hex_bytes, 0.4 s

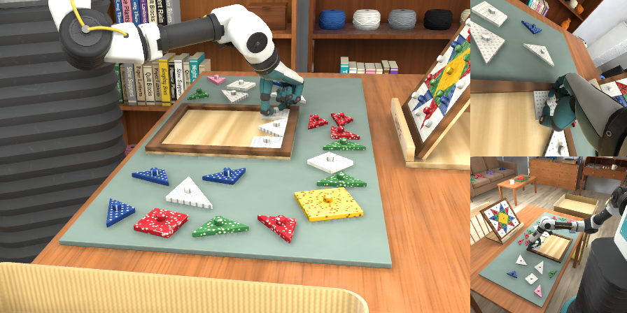R 85 395 1167, 0 100 0, 69 0 72, 12, tips 18 27 107, 19 63 107, 7 45 65, -11 42 57, -22 41 52. Base. Camera 414, -1 39 92, 100 3 0

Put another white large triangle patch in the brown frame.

8738D96808028056D8E2F80081E7F57F38187FF8007F28598027FE81E7FC7E6825800800800
